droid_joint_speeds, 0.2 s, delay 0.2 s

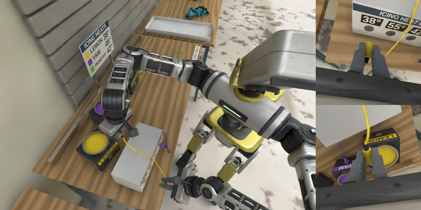R joints 112 42 -93 91 -80 106 -58, 471 -231 1079, 4 -12 -99, 96 29 1, 14. L joints 94 37 -111 118 -128 28 42, 429 -22 918, 35 -67 -66, -89 -47 1, 14. Torso joints 381. Base. Camera 589 121 1662, -42 -48 -77, -75 66 0

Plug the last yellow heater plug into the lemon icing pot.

[0.00, 0.00, 0.00, -0.01, 0.00, 0.00, -0.01, 1.00, 0.02, -0.01, -0.03, 0.00, -0.01, -0.02, 0.03, 1.00, 0.000, 0.000, 0.000, 0.00]
